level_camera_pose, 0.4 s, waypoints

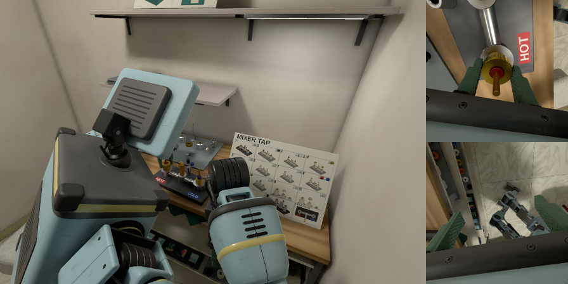R 33 470 313, 0 100 0, -30 0 -95, 110. L -223 597 801, 0 100 0, -81 0 -59, 43. Base. Camera 687, 1 51 86, 100 -1 0
R508617328500600500470500405110 L444649450500600500419500441043 B500500500

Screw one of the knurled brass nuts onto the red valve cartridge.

L444651450500600500419500441036
